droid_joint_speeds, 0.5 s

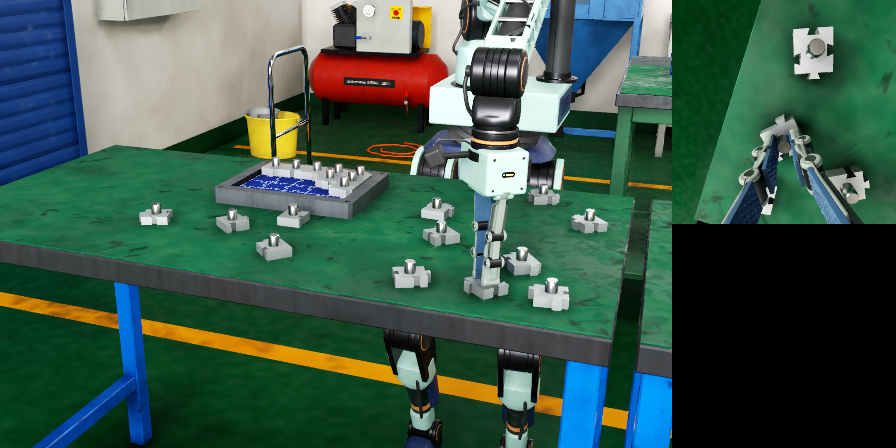R joints -26 69 -30 53 30 64 53, 680 152 37, 1 0 -100, -80 -60 0, 17. Torso joints 402. Base. Camera 1749 359 480, -87 -36 -33, -38 92 0

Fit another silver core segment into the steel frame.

[-0.02, -0.08, -0.03, 0.05, 0.00, 0.03, -0.04, 1.00, 0.000, 0.000, 0.000, 0.000]
